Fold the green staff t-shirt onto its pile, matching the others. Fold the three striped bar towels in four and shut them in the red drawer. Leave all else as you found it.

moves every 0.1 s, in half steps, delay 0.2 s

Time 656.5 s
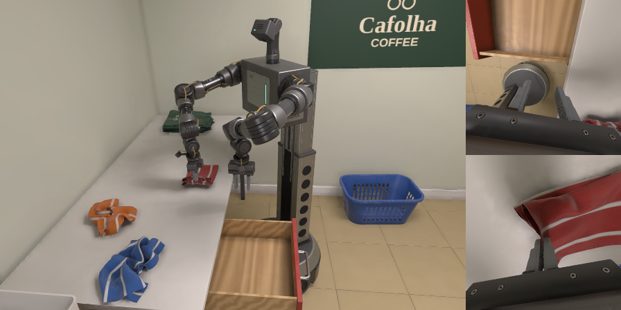C527 R445715609502599510514490599004e432615654 L504698556500600499403500524046e522603505

R501474512
R501482509497500500500
R501490504
hold
hold
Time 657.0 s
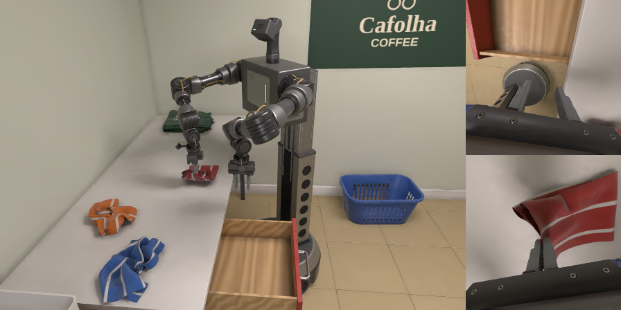C527 R445708612501600505514494599004e429610660 L504698556500600499403500524046e521603505

hold
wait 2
R503490510498500501500
R507480520
R509466530496500501500
R511458536
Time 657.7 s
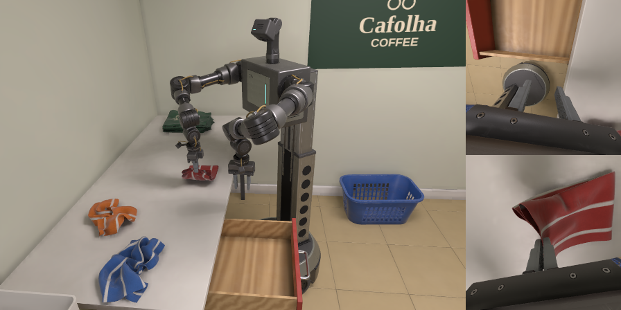C527 R446706614501600505514495599004e428609662 L504698556500600499403500524046e521603505

R513450540496500501500e482444533
R514444537e487434526
R515442531497502500500e491438526
R513440522497502500500e491452529
R510440515
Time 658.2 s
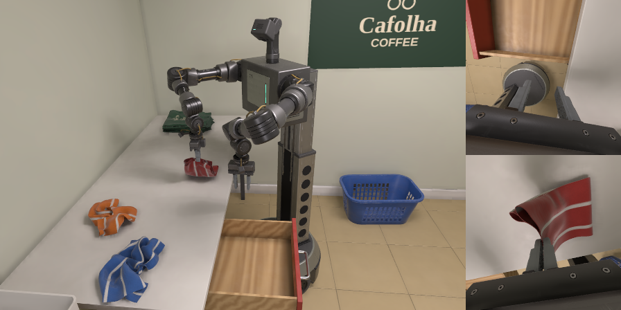C527 R449693622500600501514499599004e424597670 L504698556500600499403500524046e521603505

R506438505498500501500
R506436501e510434500
R509436499e513424501
R509432499e512430506
R509434499e510444510
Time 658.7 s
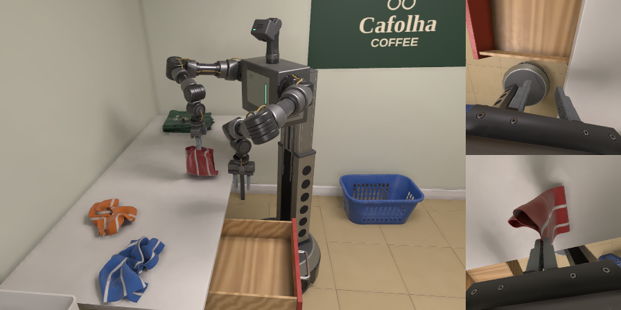C527 R451677624499600500515501599004e425582672 L503698556500600499403500524046e521603505

R506438501
R504446499
R503456500
R503468500
R503484500
